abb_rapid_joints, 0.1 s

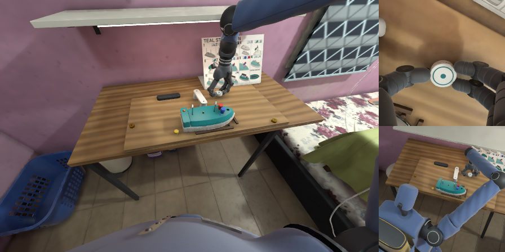R joints 125 25 -129 101 -62 27 -144, 792 -144 40, 0 0 -100, 58 -81 0, 33, tips 0 -29 158, 15 27 160, -15 27 160. Torso joints 465. Base. Head 3 48. Camera 134 0 479, 67 3 -75, 5 -100 0
MoveAbsJ [125.3,25.1,-129.1,100.8,-61.8,26.5,-144.0], vmax, fine, tool0;
g_MoveTo 33.1;
Set_thumb [0.0,-28.5,157.6];
Set_index [15.2,27.2,159.5];
Set_middle [-15.2,27.1,159.6];
Set_torso [465.2];
Set_base [0.0,0.0,0.0];
Set_head [2.6,47.9];

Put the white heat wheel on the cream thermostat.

MoveAbsJ [125.3,25.0,-129.2,100.7,-61.8,26.6,-144.0], vmax, fine, tool0;
g_MoveTo 17.9;
Set_thumb [0.0,-24.6,156.1];
Set_index [15.2,22.2,158.0];
Set_middle [-15.2,21.2,158.3];
